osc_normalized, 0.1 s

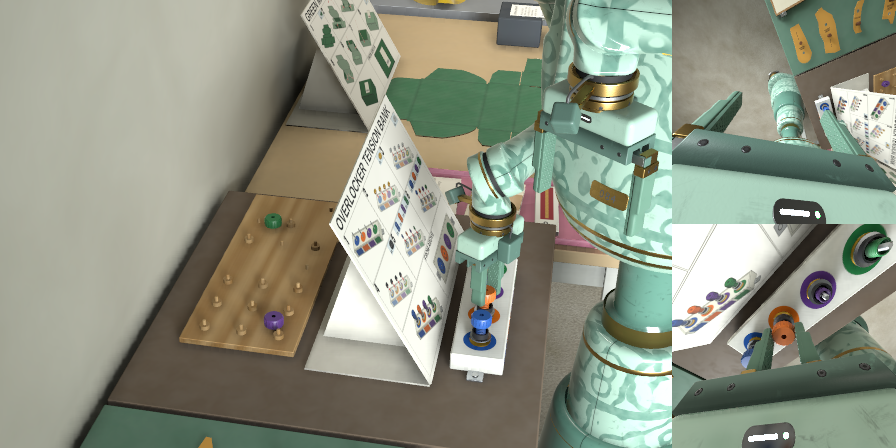R 162 -180 75, -1 0 -100, -99 -11 1, 30. L 389 134 467, 0 0 -100, 0 -100 0, 110. Base. Camera 1264 729 1080, -56 -64 -53, -75 66 -1

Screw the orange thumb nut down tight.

[0.002, 0.002, 0.003, 0.000, 0.000, 0.142, 0.62, 0.000, 0.000, 0.000, 0.000, 0.000, 0.000, -1.00, 0.000, 0.000, 0.000]
